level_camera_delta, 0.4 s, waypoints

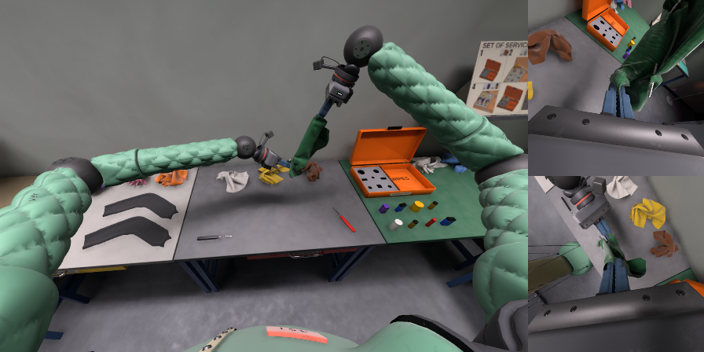R 189 280 566, -30 95 7, 26 1 97, 2. L 107 490 561, 86 50 7, 29 -37 -88, 3. Base. Head -5 44. Camera 1582, 0 70 71, 100 0 0

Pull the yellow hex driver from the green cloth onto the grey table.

R500500500500500500503 L500500500500500500499 B500500500
